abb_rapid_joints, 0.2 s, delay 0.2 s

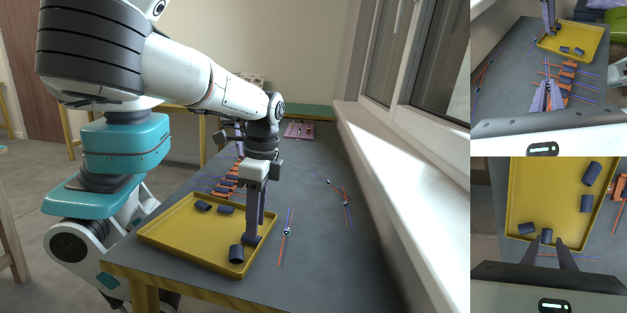R joints 107 58 -118 116 -88 74 -103, 402 -265 45, 0 1 -100, 35 94 1, 39. L joints 83 61 -95 127 -85 41 -21, 383 61 96, 12 -68 -72, -98 -18 1, 10. Torso joints 279. Base. Camera 349 -743 378, 1 94 -34, 100 1 3
T_ROB_R: MoveAbsJ [106.6,58.0,-118.0,116.4,-87.8,73.5,-103.5], vmax, fine, tool0;
T_ROB_R: g_MoveTo 39.2;
T_ROB_L: MoveAbsJ [82.5,61.1,-94.6,126.9,-85.1,41.0,-20.5], vmax, fine, tool0;
T_ROB_L: g_MoveTo 10.3;
Set_torso [279.4];
Set_base [0.0,0.0,0.0];

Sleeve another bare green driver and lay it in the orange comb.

T_ROB_R: MoveAbsJ [106.6,58.2,-118.0,116.2,-88.0,73.8,-103.8], vmax, fine, tool0;
T_ROB_L: g_MoveTo 8.5;
Set_base [0.0,-0.1,0.0];
